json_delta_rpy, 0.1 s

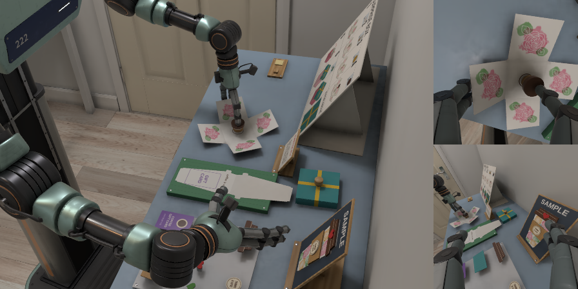R 620 -109 993, 21 88 -44, 95 -29 -13, 126, tips 0 -75 146, 12 74 147, -12 74 147. L 365 368 798, 10 -13 -99, 61 -78 16, 91, tips 0 59 145, 12 -49 147, -12 -49 147. Base. Camera 873 -691 1795, -34 63 -69, 91 42 -6

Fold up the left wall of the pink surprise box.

{"left": {"position": {"x": 2.0, "y": -1.9, "z": 2.5}, "rotation": {"roll": 1.8, "pitch": 1.4, "yaw": 0.0}, "grip": 0.57, "thumb": {"thumb_x": 0.0, "thumb_y": -2.4, "thumb_z": -0.3}, "index": {"index_x": 0.0, "index_y": 3.7, "index_z": 0.0}, "middle": {"middle_x": 0.0, "middle_y": 3.9, "middle_z": 0.0}}}
